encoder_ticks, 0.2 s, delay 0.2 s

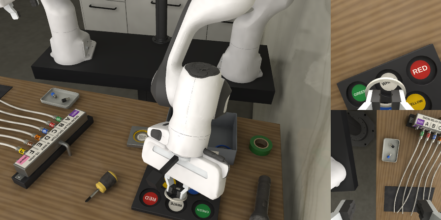R joints -32 -55 32 155 36 79 72, 365 -295 1086, 2 16 -99, 100 -4 1, 80. L joints 13 35 1 112 0 9 -15, 726 195 845, 37 -10 -92, -47 -88 -10, 13. Camera 1116 232 1423, -75 -12 -65, -17 99 1
1683,1420,2417,3816,2458,2943,2865,80,2200,2450,2054,3328,2045,2156,1873,13

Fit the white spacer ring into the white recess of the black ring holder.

1683,1420,2417,3816,2458,2943,2865,80,2199,2498,2055,3228,2045,2340,1872,16
